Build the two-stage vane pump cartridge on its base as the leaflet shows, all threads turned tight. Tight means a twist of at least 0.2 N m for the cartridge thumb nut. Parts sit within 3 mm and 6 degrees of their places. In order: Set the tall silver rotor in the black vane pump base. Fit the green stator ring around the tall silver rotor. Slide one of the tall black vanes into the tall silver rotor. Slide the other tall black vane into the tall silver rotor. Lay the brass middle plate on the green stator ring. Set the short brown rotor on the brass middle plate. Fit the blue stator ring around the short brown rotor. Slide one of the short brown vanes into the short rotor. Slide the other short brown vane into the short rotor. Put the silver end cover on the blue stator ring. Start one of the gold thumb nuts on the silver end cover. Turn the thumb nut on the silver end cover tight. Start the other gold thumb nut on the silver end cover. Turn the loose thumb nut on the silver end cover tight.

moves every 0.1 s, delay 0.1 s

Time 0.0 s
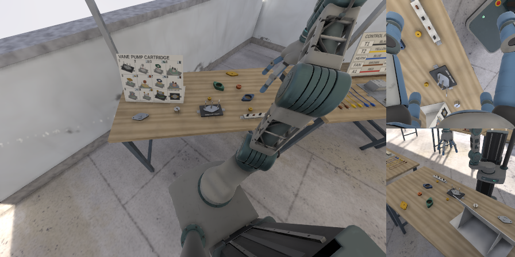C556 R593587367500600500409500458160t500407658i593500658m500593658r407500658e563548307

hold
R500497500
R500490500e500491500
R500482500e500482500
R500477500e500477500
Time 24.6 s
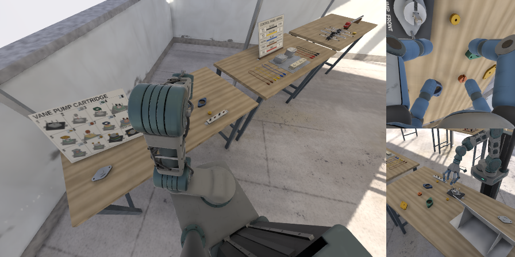C556 R476640385479587545497454589076t500452657i548500658m500548658r453500657e486548293

R494514560509488493500
R486522558500488491500
R479528554494488490500e494526563
R474531550490489490500
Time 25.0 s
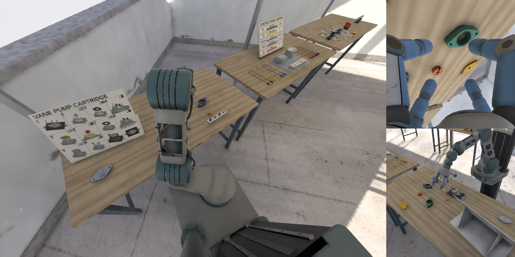C556 R471647412480586547474449582076t500452657i548500658m500548658r453500657e487556319

R472531542489490490500
R475528534491492492500
R480523524495495495500
R486517514498497498500
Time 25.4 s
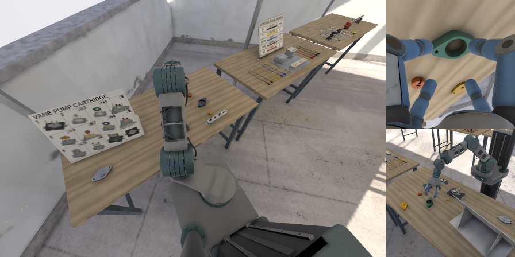C556 R462658425485593533460463584076t500452657i548500658m500548658r453500657e483566337

R491511508
hold
R499501500
R500500499500500500500
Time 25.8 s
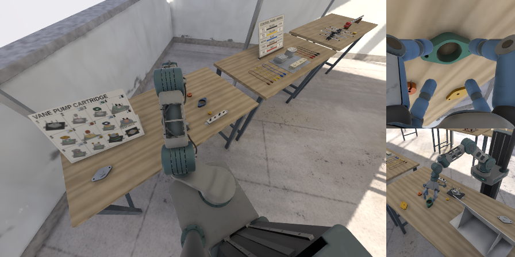C556 R459662429485593532458464584076t500452657i548500658m500548658r453500657e481570343

hold
hold
R499503503494500497500
R498505507487500494500
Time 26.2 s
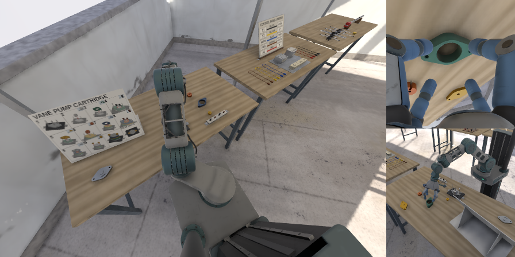C556 R459662428486594531458466584076t500452657i548500658m500548658r453500657e481570343

R497509510482500492500
R496511509482500492500
R496515507485500494500
R498519504489499496500
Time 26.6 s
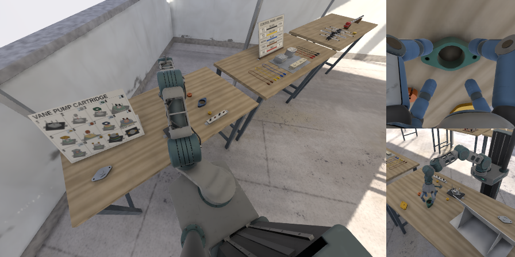C556 R458667432498600505455494589076t500452657i548500658m500548658r453500657e478585360

R500519502494499498500
R500517501498500499500
R499513500
R500509500
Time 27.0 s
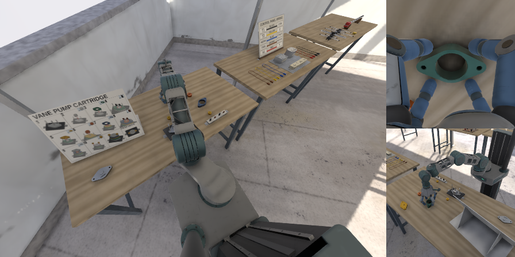C556 R458674432500600500455500589076t500452657i548500658m500548658r453500657e478591365

R501504500
hold
R500500500
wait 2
R500500500t500504501i495500500m500495500r504500501
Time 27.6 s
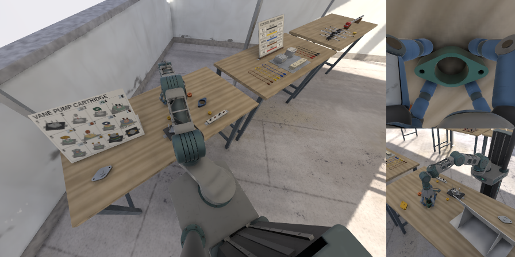C556 R458676432500600500455500589076t500452657i548500658m500548658r453500657e478592365

hold
Rt500505500i495500500m500495500r504500500
Rt500506500i495500500m500495500r505500500
Rt500506500i495500500m500495500r505500500
Rt500505500i495500500m500495500r505500500
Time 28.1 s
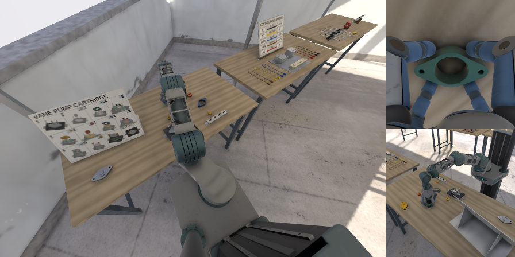C556 R458676432500600500455500589064t500459658i542500658m500542658r458500657e478592365

Rt500501500i499500500m500499500r505500500
Rt500505498i494500498m500494498r506500498
Rt500511496i484500495m500483495r516500495
Rt500518494i474500491m500474491r525500491
R500494498501499500500t500518494i473500490m500472490r526500490
R501484495502498501500
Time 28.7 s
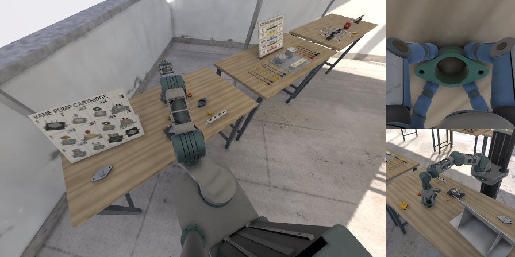C556 R458676432500600500455500589059t500462657i539500657m500540657r461500657e478592365

R503475488507495503500
R506472478514491505500
R507473470520489507500e503450439
R508475465524487507500e506453430
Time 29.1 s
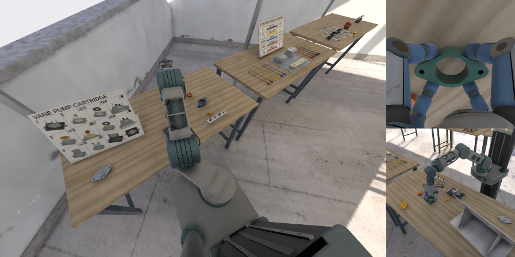C556 R459667426494599514447484583058t500462657i539500657m500540657r461500657e479578354

R510477459529484507500
R513476454530482505500
R514473446523479499500
R514473443511476490500
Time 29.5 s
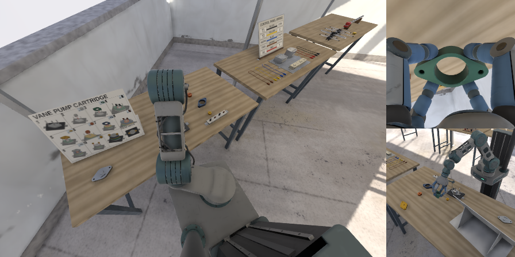C556 R463655406475583550430449550058t500462657i539500657m500540657r461500657e485557317

R514475444493475482500
R513478447479476478500
R512481451471478477500
R511486454470481479500
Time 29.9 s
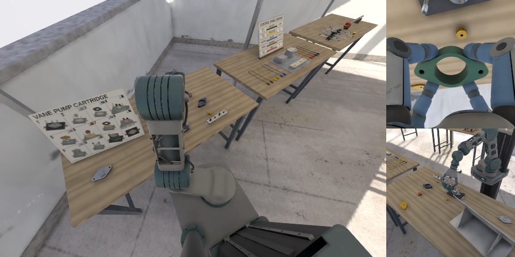C556 R469646382487596524406480526058t500462657i539500657m500540657r461500657e484551303

R509493460477487485500
R507501469485491492500
R504508482492495496500
R502511493
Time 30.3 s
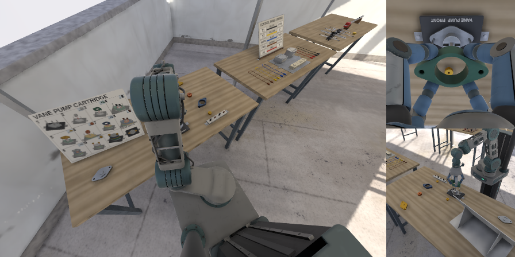C556 R472646369500600501401499513058t500462657i539500657m500540657r461500657e482551303

R501508499
hold
hold
hold
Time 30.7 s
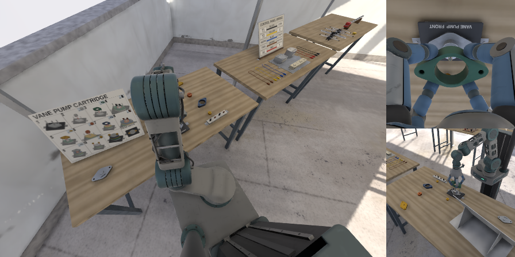C556 R473649368500600500401500514058t500462657i539500657m500540657r461500657e482551304

hold
R500499500
R500500500501500501500
R500502500
R500503499
R500504499
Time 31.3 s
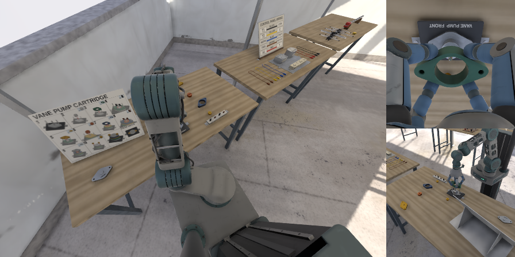C556 R472650368499600501401499514058t500462657i539500657m500540657r461500657e482551304

R500505500
R500505500
R500505499
R499505499
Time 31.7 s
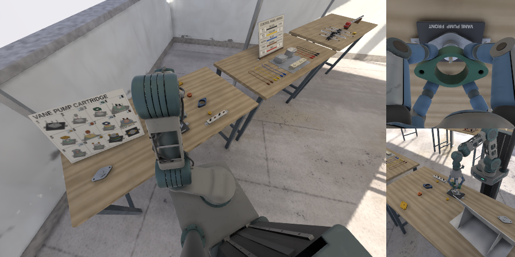C556 R472652368499600500401499514058t500462657i539500657m500540657r461500657e482552305

R500504500
R500505500
R500505500
R500505499
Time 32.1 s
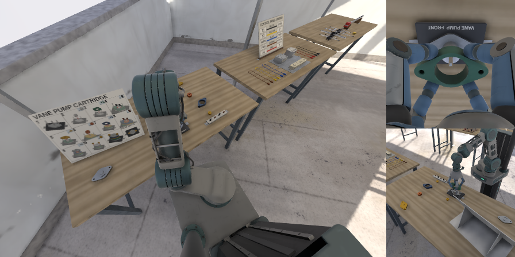C556 R473654368499600501401499514058t500462657i539500657m500540657r461500657e482552306

R499504499
R499504499
R499505500
R500505499
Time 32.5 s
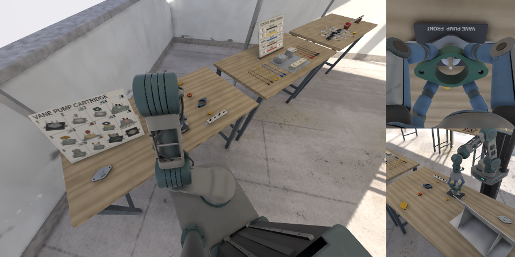C556 R472657368499600501401499514058t500462657i539500657m500540657r461500657e481552308

R500505499
R500505499
R499505500
R499505500
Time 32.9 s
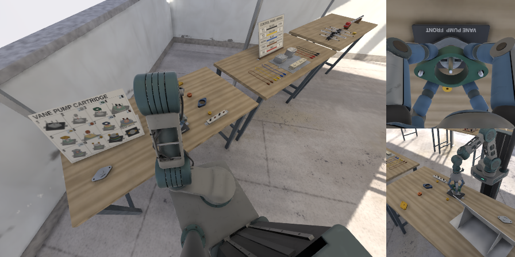C556 R473660368499600501401499514058t500462657i539500657m500540657r461500657e481553309

R499504500e498506501
R500504499e499505501
R500504499
R499505500
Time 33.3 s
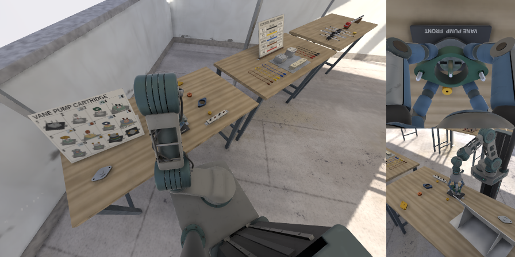C556 R473661368499600501401499514058t500462657i539500657m500540657r461500657e481554310

R499505500
R500505499
R500505499
R499505499
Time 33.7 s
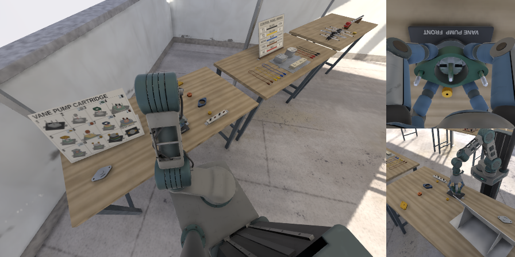C556 R472664368499600501401499514058t500462657i539500657m500540657r461500657e481555311

R499505500
R499505500
R499505499
R500504499
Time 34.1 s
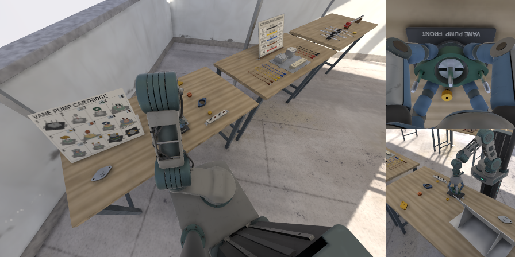C556 R472667368499600501401499514058t500462657i539500657m500540657r461500657e481555313

R500505499
R499505500
R499504500
hold
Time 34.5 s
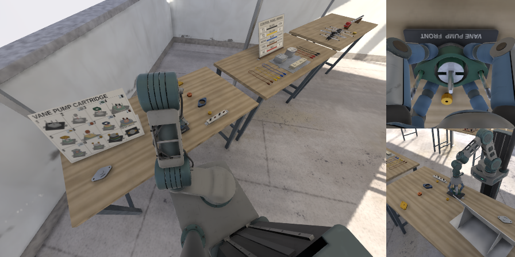C556 R472669368499600501401499514058t500462657i539500657m500540657r461500657e480556314

hold
R500501499t500515495i479500493m501478493r520500493
Rt500510498i487500497m501480494r513500497
Rt500491504i518500505m501503503r483500505
Rt500466505i559500498m500533505r441500498
Rt500453502i577500486m500545502r423500486
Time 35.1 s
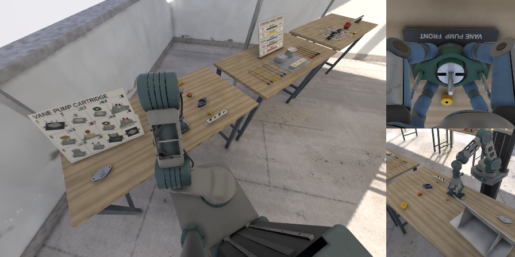C556 R472669368499600501401499514063t500458659i544500660m500541659r456500660e480556314

Rt500454496i563500482m500549497
Rt500473495i533500484r467500484
Ri514500490r486500490
Ri511500491r489500491
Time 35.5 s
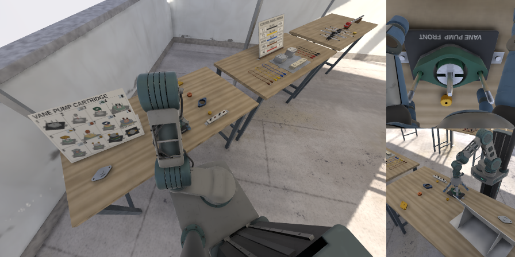C556 R472670368499600500401499514160t500408658i614500646m500590659r386500646e480556314

Rt500503499m500498499
R500492500t500512500m500489500
R500481500m500488500
R501465500503502502500t500512500m500489500
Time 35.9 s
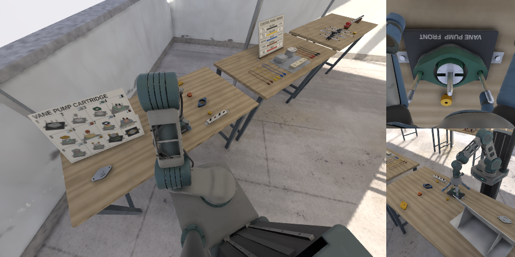C556 R472667368499600500401499514154t500414658i623500639m500587658r376500639e481555312

R502452500507506504500t500511500m500489500
R507444499513509509500t500511500m500489500
R512442500519512513500t500511500m500489500
R521446502523513514500t500511500m500489500
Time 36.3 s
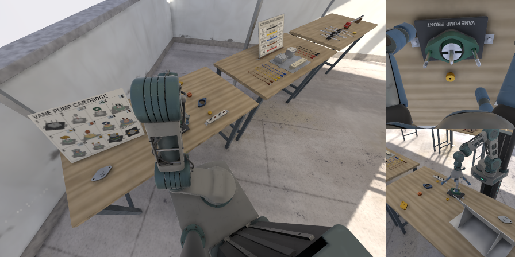C556 R474647368491598515403487522127t500428658i624500638m500574658r376500638e485548291

R529453505523514514500t500511500m500489500
R540470509517515510500t500511500m500489500
R549488512510516506500t500511500m500489500
R552507514503517502500t500512500m500489500
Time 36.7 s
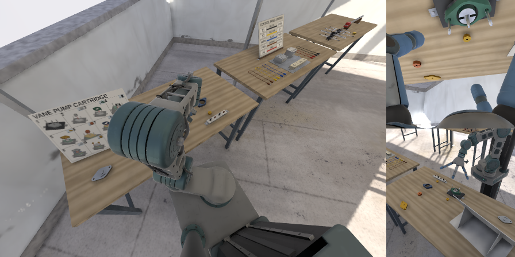C556 R485630372481588544412465533104t500439658i624500638m500563658r376500638e483548278

R553520514498517500500t500512500m500489500
R551530513494517498500t500512500m500488500
R548536513491517498500t500513500m500487500
R543538512489515498500t500513499m500487499
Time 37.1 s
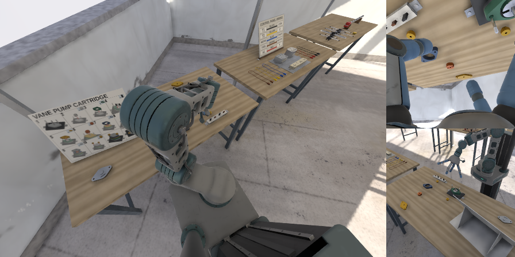C556 R510639378493589545425465557074t500456658i624500638m500549658r376500638e489548294

R540539511488513499500t500513499m500487499
R534537509489511500500t500513500m500487500
R527532508493508501500t500512500m500488500e523512534
R518524505496505500500t500511500m500488500
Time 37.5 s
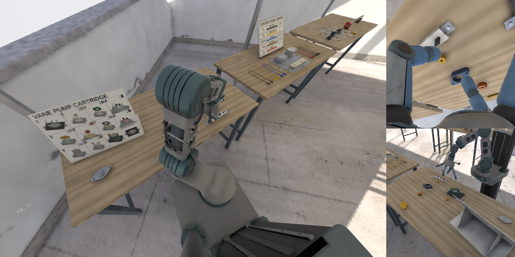C556 R525655382500595531437476574043t500472657i624500638m500534658r376500638e499551312

R511517502499503500500t500505500m500487500
R505509502t500505500m500488500
Rt500504500m500495500
Rt500501499m500498499
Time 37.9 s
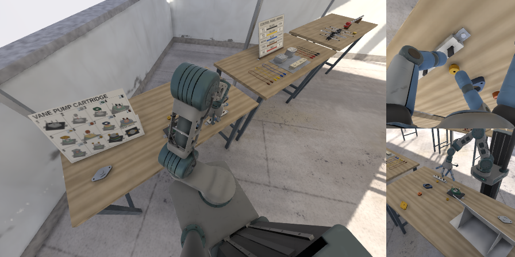C556 R530662383500596529440477576021t500480658i624500638m500520658r376500638e502553316

R500500500t500506498i498500502m500491496r501500501
Rt500502499i501500500m500496498r500500499
R500501502497500500500t500507497i497500503m500489495r502500502
R500503505490500499500t500510495i495500505m500485492r505500505
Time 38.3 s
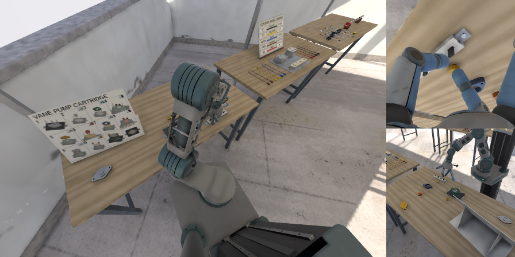C556 R530662383501596529440477576011t500484656i623500639m500515656r377500639e502553316

R500507508484499498500t500510494i493500506m500484491r507500506
R500511510482498498500t500506497i493500506m500490495
R500514508484499498500t500492505i505500496m500511507r496500496
R500517504491500499500t500492505
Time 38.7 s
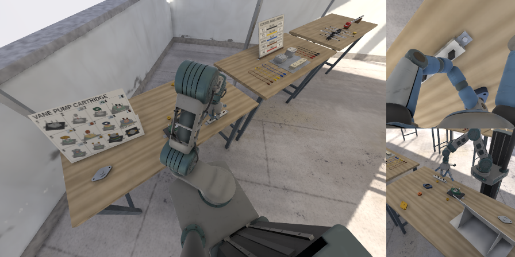C556 R530665385503599511438493578000t500491653i617500644m500505651r382500644e504556326

R499517501i506500495
R500513500i503500497m500506502
R500509500m500502500
hold
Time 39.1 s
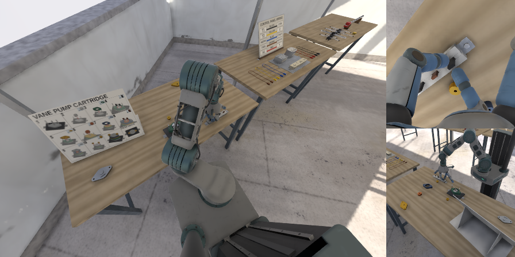C556 R530671386503600502438500579014t500483657i623500639m500516658r377500638e505560334

R500501499i501500499
hold
hold
Rt500504500m500497500
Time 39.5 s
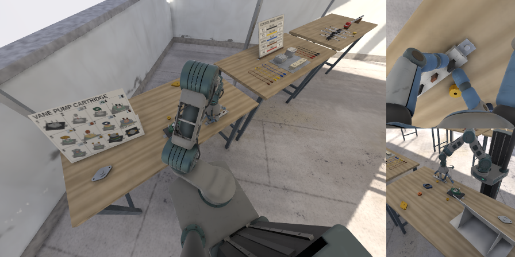C556 R530672386504600503438500579014t500483658i624500638m500517657r376500638e506561334

Rt500505500m500496500
Rt500505500m500496500
Rt500505500m500495500
Rt500505500m500495500
Rt500505500
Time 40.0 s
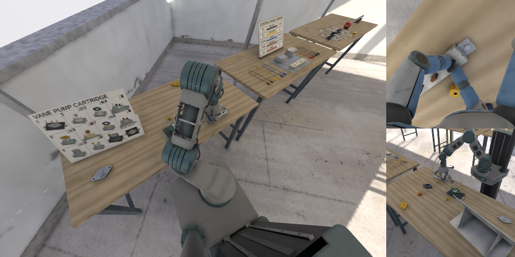C556 R530672386504600503438500579004t500489658i624500638m500512657r376500638e506561334

Rt500502499m500498499
Rt500504497i498500502m500493496r503500503
R500500500t500505496i494500505m500490494r506500505
R500493500i493500506r507500506
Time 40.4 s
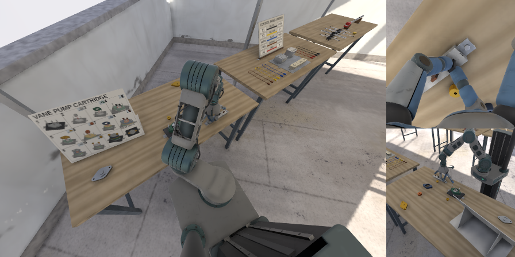C556 R530672386504600503438500579001t500491658i623500639m500511658r377500639e506561334

R498483500t500506497i493500506m500490495r507500505
R488473496507500501500i493500505r507500505
R476468492516500502500i493500505r507500505
R463466487527500504500i493500505r507500505
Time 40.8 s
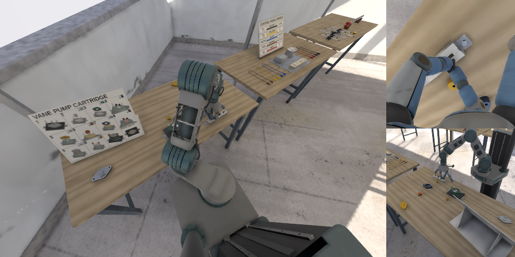C556 R527664385503599510438494579000t500491657i615500646m500510657r385500645e501555322

R455467484534499507500i493500505r507500505
R451469484528499510500i493500505m500491495r507500504
R449472485516499511500i494500504r507500504
R446477488498499508500i497500502r508500504
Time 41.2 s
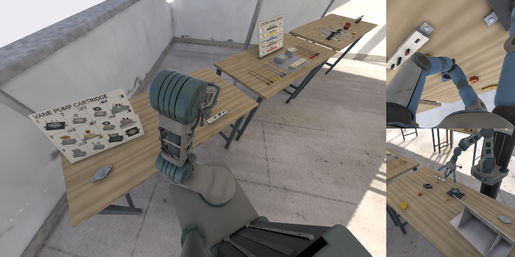C556 R508650380492587548441457568000t500491657i607500652m500510657r393500651e490548296

R444481488481499503500i500500499
R446489490471499497500i501500499r505500503
R450498492467500492500i500500499r504500502
R460511494473501491500i495500502r503500502
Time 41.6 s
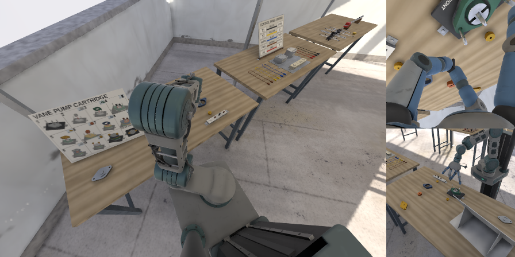C556 R485644374491597523441476577000t500491657i606500652m500510657r400500654e486549297

R473522495482501493500
R487524497490500496500i493500504
R496519499
R500511500
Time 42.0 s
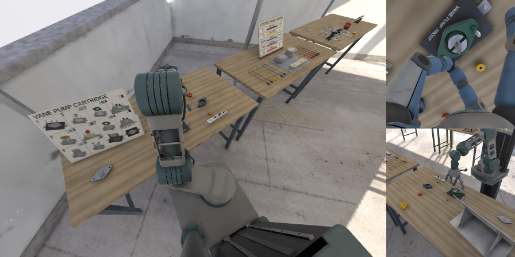C556 R476651371500600500440500580000t500491657i601500654m500510657r402500656e483551308

R500504500
hold
hold
R500500500
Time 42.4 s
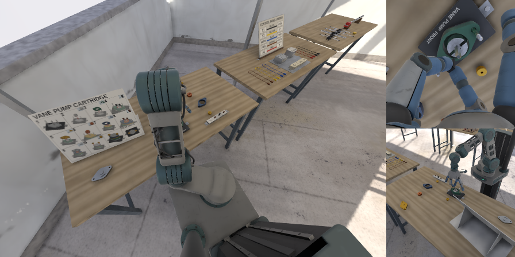C556 R475654372500600500440500580000t500491657i598500656m500510657r403500656e483552310

hold
R499501500501499498500
R499503500502499497500
R499504499502499498500
R500505500
R500506500
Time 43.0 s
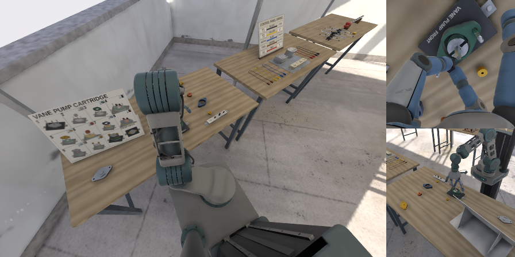C556 R475655371503600502439500579000t500491657i598500656m500510657r403500656e482552309

R499506500
R499506500
R500506500
R501506500
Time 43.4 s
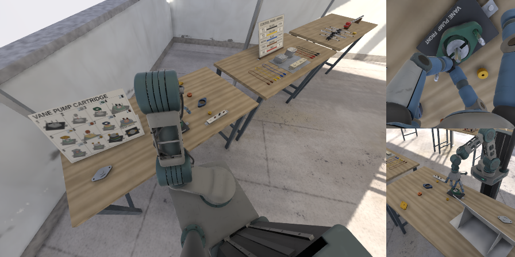C556 R475658372503600502439500579000t500491657i598500656m500510657r403500656e481553311

R500505500
R500505500
R500506500
R500506500
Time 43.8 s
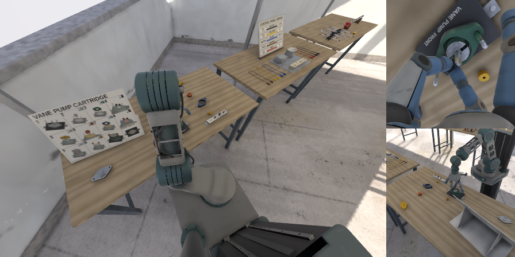C556 R475660372503600502439500579000t500491657i598500656m500510657r403500656e481553312

R500506500e498504501
R500506500
R500505499
R500505500
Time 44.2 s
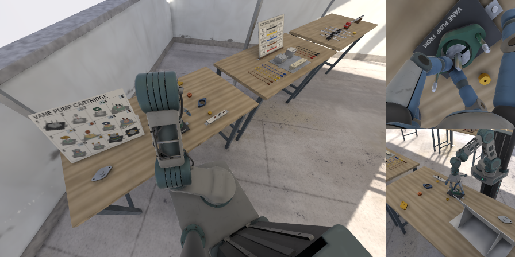C556 R475663372503600502439500579000t500491657i598500656m500510657r403500656e481555313

R500505500
hold
R500500500
hold
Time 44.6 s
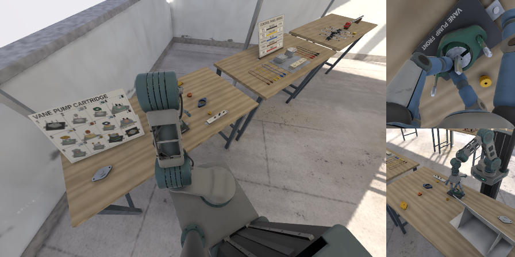C556 R475664371503600502439500579001t500491657i598500656m500511657r403500656e480555313

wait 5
Rt500503499m500496498
Rt500499500m500501500
Rt500497500m500502500
Rt500495500m500504500
Rt500493500i509500495m500506500r491500495
Rt500493500i515500491m500507500r485500491
Rt500494500i519500488r482500489
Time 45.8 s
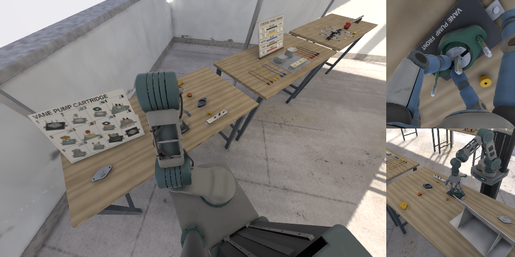C556 R475664371503600502439500579008t500487657i599500656m500514657r402500655e480555313

Rt500496500i517500488m500504500r486500490
R500493500t500500501i513500490r489500492
R500483500t500503499i509500493m500497499r490500492
R502472501t500509496i501500500m500487494r497500498
